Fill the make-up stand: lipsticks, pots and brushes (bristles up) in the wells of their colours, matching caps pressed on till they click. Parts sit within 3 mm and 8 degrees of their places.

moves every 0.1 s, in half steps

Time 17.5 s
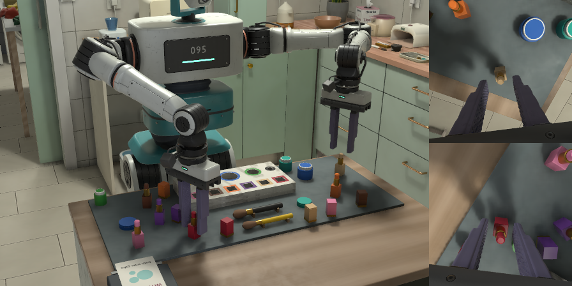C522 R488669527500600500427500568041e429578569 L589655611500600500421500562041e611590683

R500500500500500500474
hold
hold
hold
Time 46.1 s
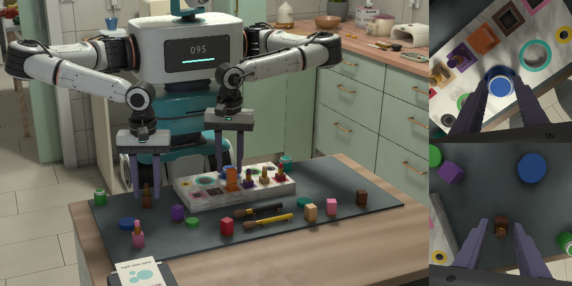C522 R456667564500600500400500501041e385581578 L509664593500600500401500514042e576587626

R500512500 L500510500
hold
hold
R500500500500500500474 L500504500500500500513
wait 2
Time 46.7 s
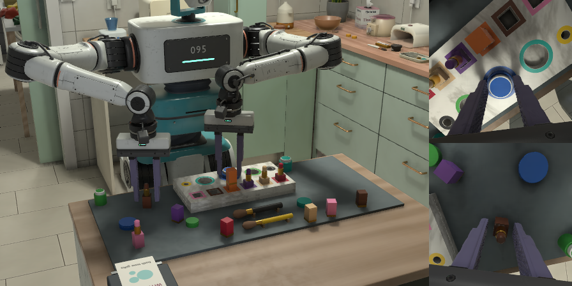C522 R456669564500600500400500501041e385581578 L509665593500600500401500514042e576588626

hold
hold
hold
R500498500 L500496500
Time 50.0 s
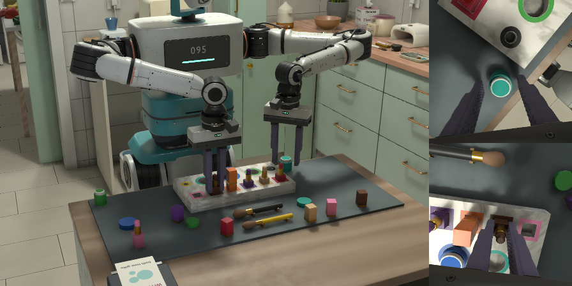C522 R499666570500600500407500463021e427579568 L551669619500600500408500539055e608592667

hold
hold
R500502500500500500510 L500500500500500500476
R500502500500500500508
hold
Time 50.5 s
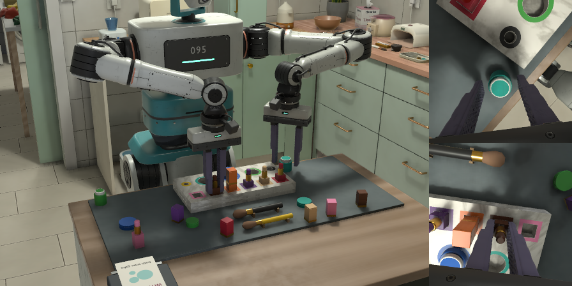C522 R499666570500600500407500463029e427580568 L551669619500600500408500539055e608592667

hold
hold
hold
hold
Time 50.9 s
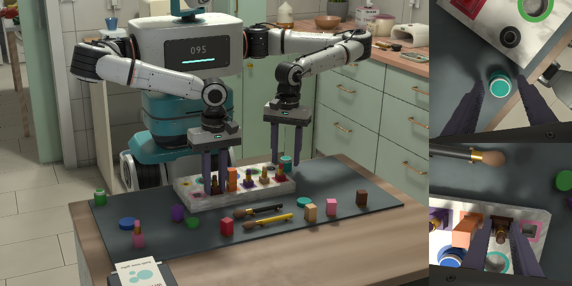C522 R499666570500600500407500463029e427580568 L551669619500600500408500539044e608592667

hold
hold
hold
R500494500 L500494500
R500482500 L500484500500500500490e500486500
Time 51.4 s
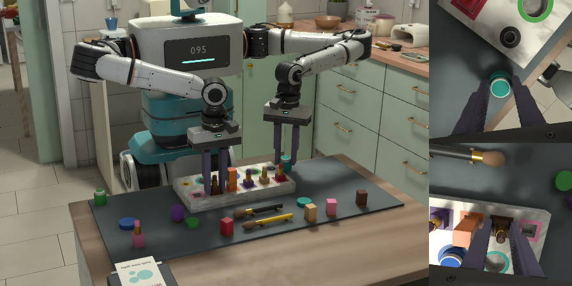C522 R499665570500600500407500463029e427579568 L551668619500600500408500539036e608592667

R500462500 L496466498e497478496
R498442500e491470507 L487446492500496500500e495472491
R489434495500500500534 L470438484500492500500
R472436484 L447438469500486500500
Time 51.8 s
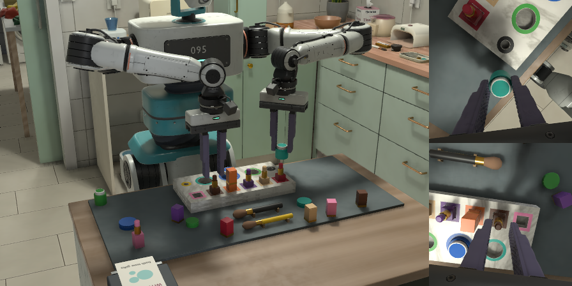C522 R498653569500600500407500463029e424573569 L546656616500600499406500535036e607586664

R447458471 L429456459500482500500
R425478456 L419474454500480500500
R411492451 L413490451500478502500e440482412
R408498448 L411496451500478502500e436484417
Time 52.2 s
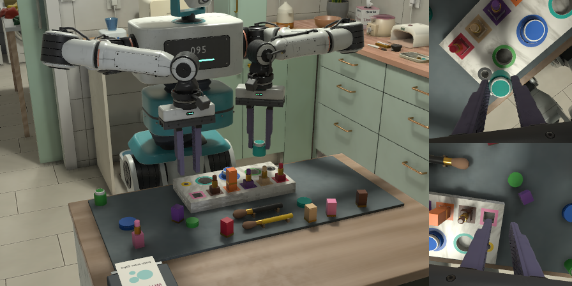C522 R481648559500600500407500463029e409573571 L528651606500600500402500519036e595581645

R408502448 L413500451500478502500e429490423
R410506446 L413500451500478502500
R410512448 L414500449498478502500
R410518448e441516521 L414500449498478502500
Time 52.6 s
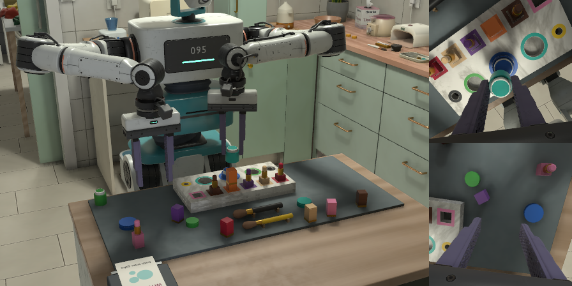C522 R461650548500600500407500463063e393576575 L509651595500600500400500502036e579580629

R419532454e449516520 L417504453498478500500
R432548461 L425510458498480500500
R451558472 L442520467498486502500
R474556485 L465532477498490502500
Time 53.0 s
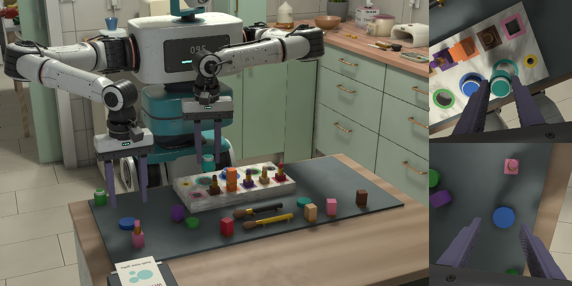C522 R447661541500600501407500463063e384581578 L494655587500600500401500489036e563581620

R491544495 L483534488
R496530498 L493526495
R500516498 L498514500
hold
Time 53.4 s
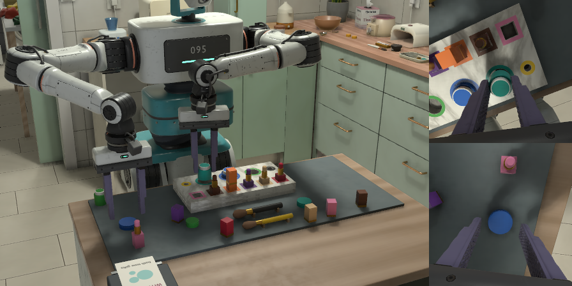C522 R447666540500600500407500463063e384584578 L492659586500600499401500488036e560584618

hold
hold
hold
R500504500 L502504500
R500508500 L502508502
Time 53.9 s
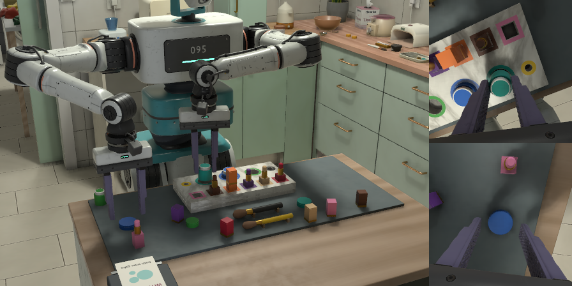C522 R447667540500600500407500463063e384584578 L493660586500600499401500488036e561584618

R502514500 L500510502
R502518498 L500510500
R500520500 L500516500
R500520500 L498522500
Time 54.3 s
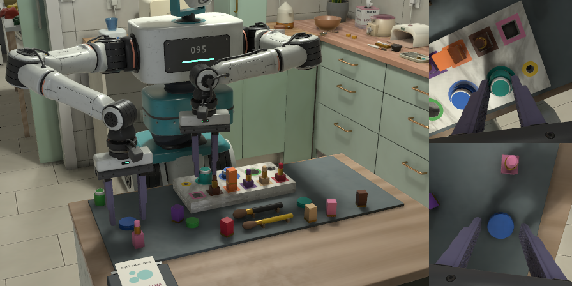C522 R447671540500600500407500463063e384585577 L493663586500600499401500488036e561586618

R500516500 L500522500
R500510500 L500516500
L500508500
R500502500
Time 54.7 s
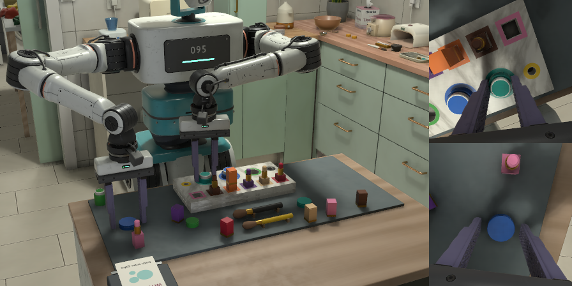C522 R447673540500600500407500463063e385586577 L493666586500600499401500488036e560588618

hold
hold
R500500500500500500466 L500500500500500500513
hold
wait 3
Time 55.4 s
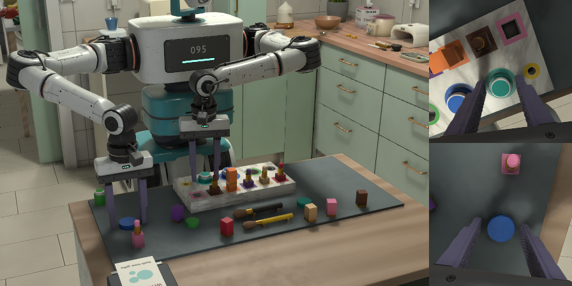C522 R447673540500600500407500463055e385586577 L493666586500600499401500488049e560588618

hold
hold
hold
R500498500 L500498500
R500490502 L500488500e502486502
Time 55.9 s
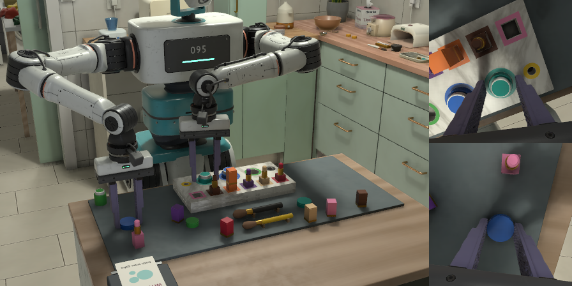C522 R447672540500600500407500463043e385586577 L493666586500600500401500488049e560588618

R502476502 L502474498
R511456509e502478502 L509452495500498500500
R524442519e506470501 L517434490502498500492
R544442538e517470496 L537430478500496500500
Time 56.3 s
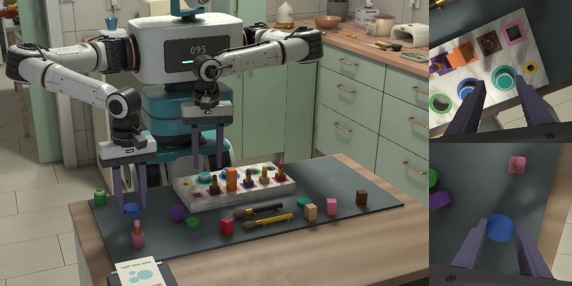C522 R451662543500600500407500463043e385583578 L496654585500600500401500486049e562582619

R560450552 L559436465500492500500
R569464559 L576458455500490500500
R575476564 L585478448500490500500
R576486566 L588494444500490500500
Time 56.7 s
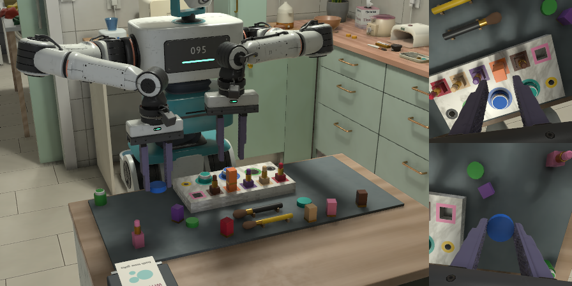C522 R466655556499600500407499463043e393578575 L512646574499600500402499479041e569579623

R576490566e559482483 L588500444500488498500e521502511
R576494566e564482484 L587502446500488498500e517500510
R576496566e570484487 L588500444498490500500
R576498566e574488489 L590504445498490500500
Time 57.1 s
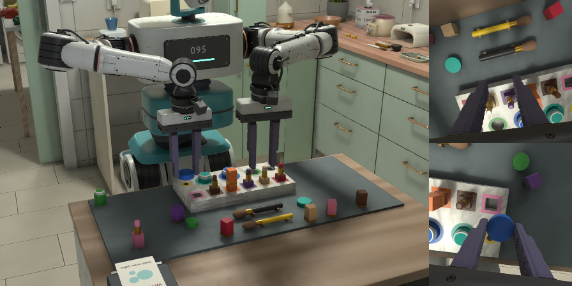C522 R483654571499600500407499463043e407574571 L532646562499600500404499471041e573580625

R577498564e577488494 L590506445498488498500
R577498564 L587512446500488498500
R575498564 L583520448500490500500
R571500561 L574532453498492500500
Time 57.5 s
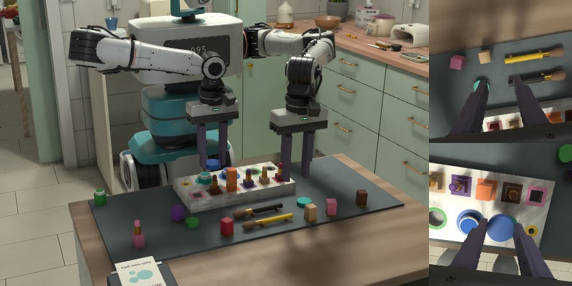C522 R500653585499600500407499463043e426572570 L551649550499600501407499463041e571584623

R562504554 L562542459498492498500
R547512540 L540548473498494498500
R533522526 L520548484
R516522514 L507536493
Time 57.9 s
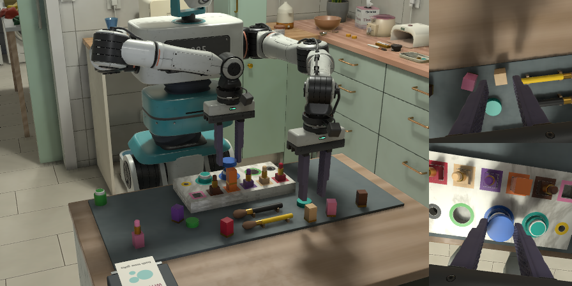C522 R509657593499600500407500463043e439573571 L558660546499600500408499460041e567590620

R503518504 L502522498
L500510498
hold
hold
hold
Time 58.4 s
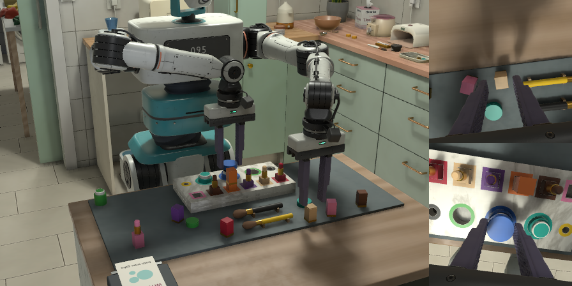C522 R509658593500600500407500463043e439574571 L559661545500600500408500460041e567592620

R500504498 L498502502
R500508498 L498506502
R500510500 L498514502
R500512500e502498500 L496518501
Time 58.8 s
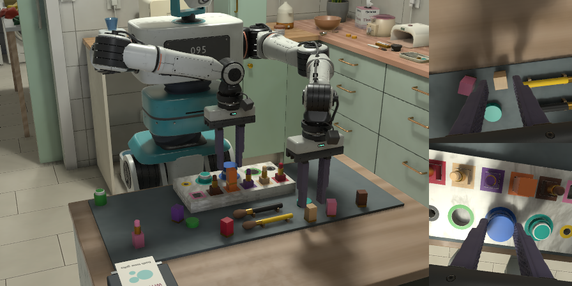C522 R509660593500600500407500463043e440575571 L558664546500600500408500460041e567593620

R500520500 L498520502
R500526500 L500522500
R500530500 L500522500
R500536500 L500520498
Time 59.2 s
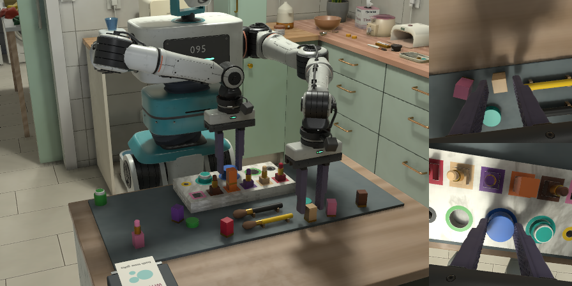C522 R509663593500600499407500463044e440575571 L558668546500600500408500460041e567595620

R500540500 L502516498
L502512498
R498518500
R498504500
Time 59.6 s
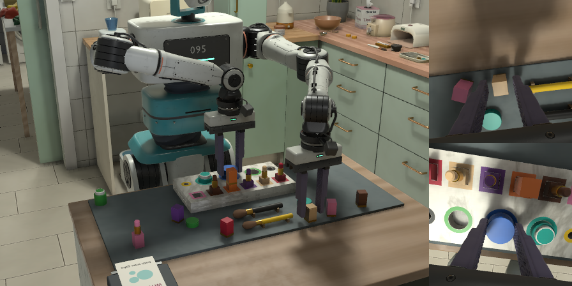C522 R509664593500600500407500463043e441576571 L558670546500600500408500460041e567596620

R498490500
R498478500
R500478500 L498498500
hold
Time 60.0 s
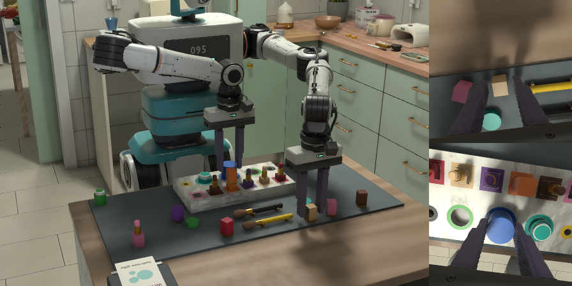C522 R509661593500600500407500463043e440575571 L558670546500600500408500460041e567596620

hold
hold
R500510500
R500520500
R500520500
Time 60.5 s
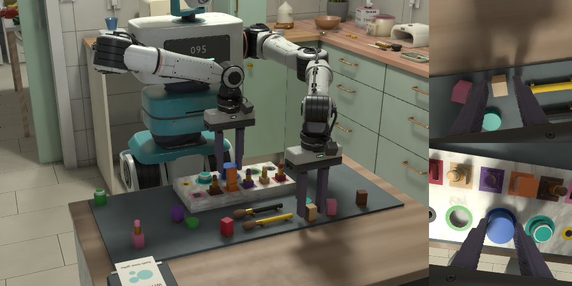C522 R509663593500600500407500463043e440576571 L558670546500600500408500460041e567596620

R500512500
hold
R500504500
R500504500500500500512 L500502500500500500468
hold
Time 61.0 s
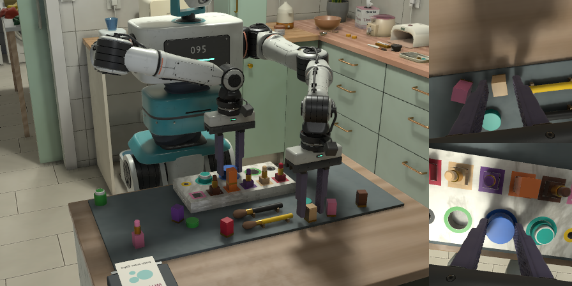C522 R509664593500600500407500463043e440576571 L558670546500600500408500460041e567596620

L502500500
hold
hold
hold
R500498500 L500498500
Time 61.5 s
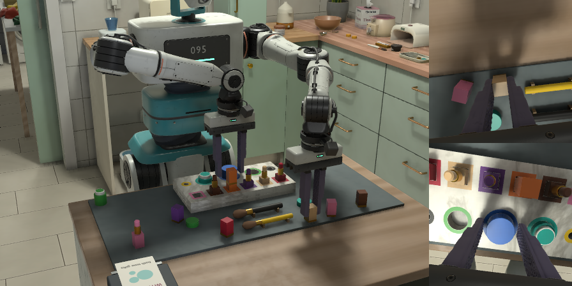C522 R509664593500600500407500463055e440577571 L558670546500600500408500460021e567596620

R500488500 L498488502
R498474498500498500486 L493474507e512478503
R491454489500494500500 L483458526
R481440475500490500500 L470446547
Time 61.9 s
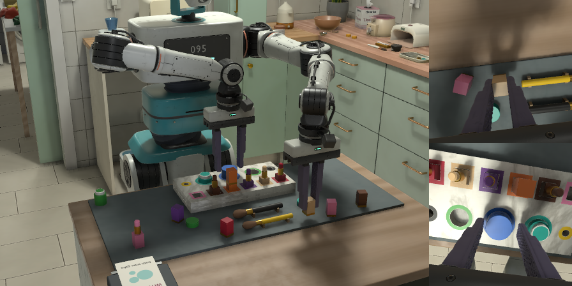C522 R509659592500600500408500461051e438574571 L556664548500600499408500460021e571592622

R465440453500484500500 L458444565
R454450434500476500500 L448446576502502500500e548458538
R445468421500472500500e432496498 L443452582
R444482416500470502500 L445456584
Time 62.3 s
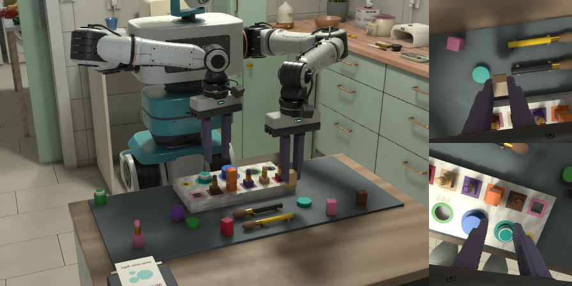C522 R499648578501600500416500446041e425571570 L546653564501600499408500461021e582583630

R442492414500468502500 L448462580502502502500
R442502416500468500500 L450468574
R442510416500468500500 L456480563
R442518418500470502500 L466494548
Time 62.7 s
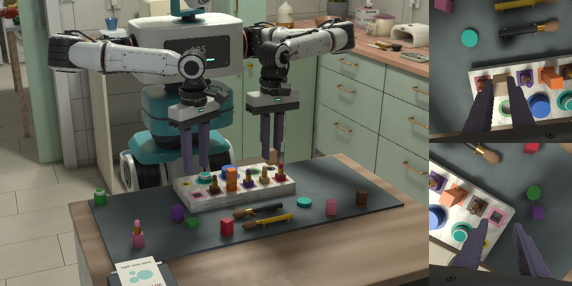C522 R486648560501600501431501428041e412575570 L535646580500600498408499462021e587579635

R451532427498474502500 L483508526
R459544438498478500500e474520501 L493514509
R473548460498484500500 L498512502502502500500
R486546480498492502500
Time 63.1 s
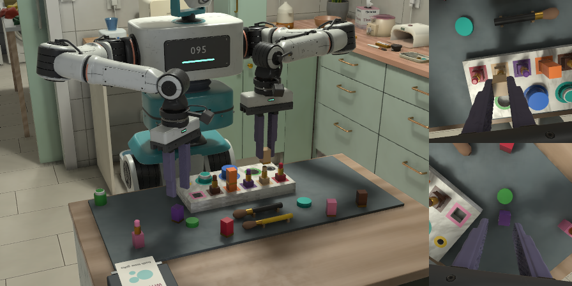C522 R477656547500600500444501417041e406580570 L533648583500600500407500462021e587580636

R497536494
R500522498
R500510500
hold
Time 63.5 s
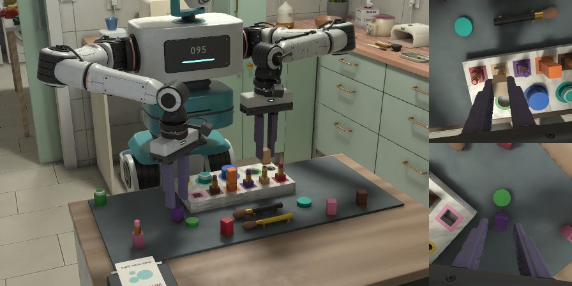C522 R476662546500600500445500417041e406583569 L533648583500600500407500463021e587580636

hold
hold
R500504500 L500504500
R500508498 L500510500e498494500
R500512498500502500500 L500518500
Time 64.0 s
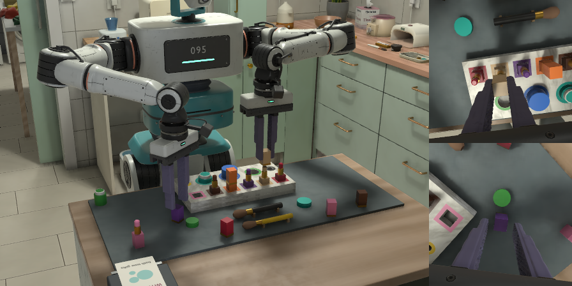C522 R476663546500600500444499417041e406583569 L533649583500600500407500463021e587580636

R502516500 L498522500
R502520500500502500500 L500528502
R500522500 L500532500
R500522500 L500534500
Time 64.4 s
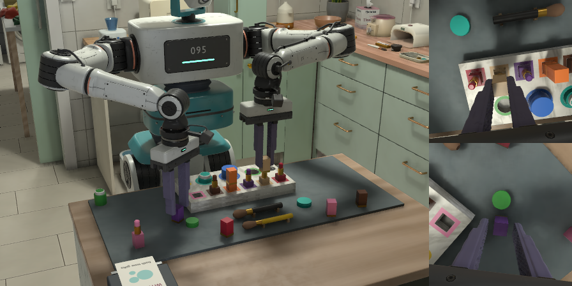C522 R477667546500600500443499418041e407585569 L532655584500600500407500463021e587582635

R500520500 L500536500
R500514500 L500534500
R500508498 L500538500
R500506498 L500542500
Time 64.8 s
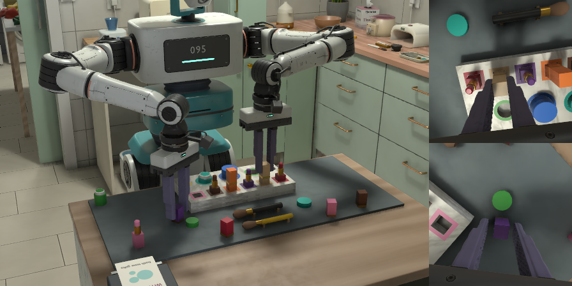C522 R476670546500600499443499418041e407586569 L532658583500600499407500463021e587585635

hold
L500530500
R502502496 L502516500
L500500500
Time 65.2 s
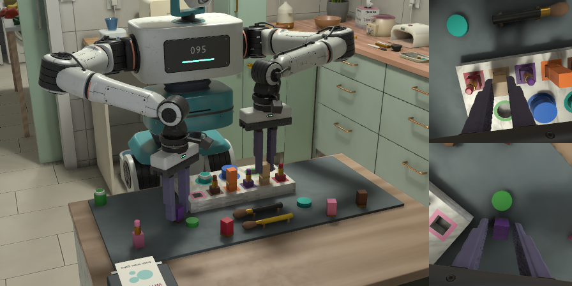C522 R476670546500600500443499418041e407587569 L532658583500600499407500463021e587585635

L500486502
L500484500
L500490500
hold
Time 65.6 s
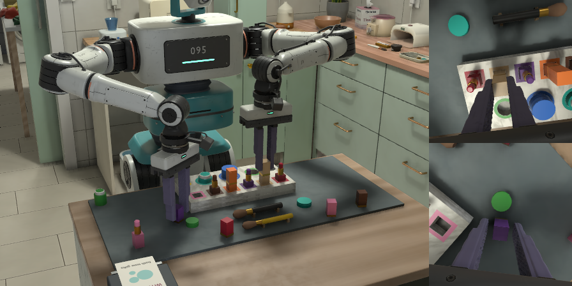C522 R477670546500600500443500418041e407587569 L532656583500600500407500463021e587584635

hold
L500508500
R500500500500500500468 L500516500500500500511
L500514500
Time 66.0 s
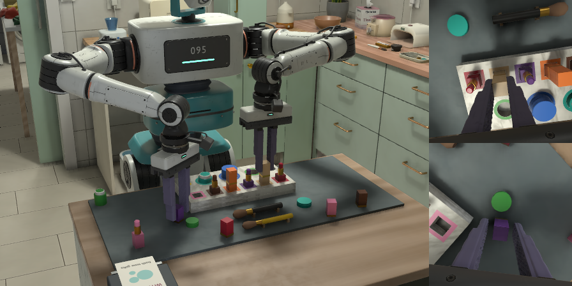C522 R477670546500600500443500418041e407586569 L532658583500600500407500463021e587585635

hold
hold
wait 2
L500498500
R500490500 L500490500
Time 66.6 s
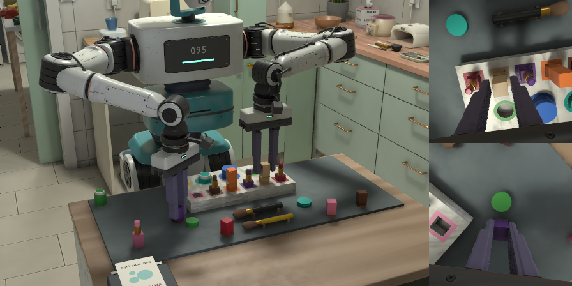C522 R477670546500600500443500418021e407586569 L532658583500600500407500463032e587585635

R500476502 L502476500
R505450505500502498500 L508458499
R513432510500506500500 L517446496500502500508e505472511
R528422522502510500500 L542454487500506500500e510476515
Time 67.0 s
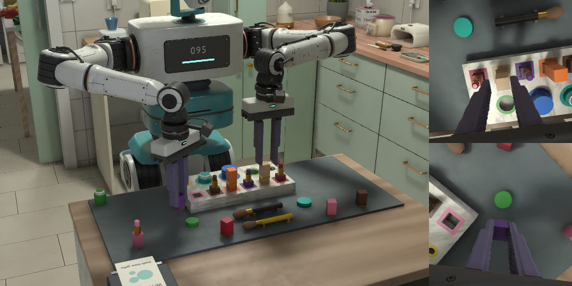C522 R478660547500600500442500419021e407582569 L534650583500600499407500463032e588581636

R544422534502516500500 L569470478500510500500e519490523
R561436544500522502500 L588486473500512500500e521500523
R572454551500526502500 L594496471500512500500
R579474558500530500500e568476502 L596500470500514500500
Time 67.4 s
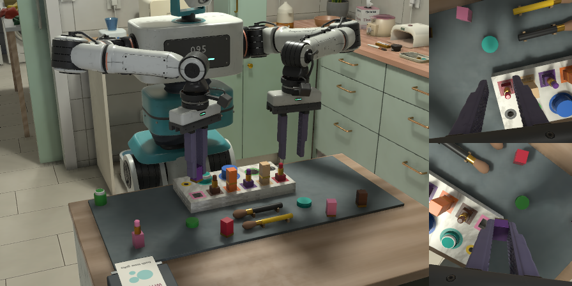C522 R491646556499600500430499429021e417574569 L552646577499600500404499471040e592580641

R581486560500532498500e570476507 L599502468500514498500
R583492561500530498500 L596502470500514498500
R583496561502530498500 L596506470498514498500
R578502556502530500500 L596514470498514498500
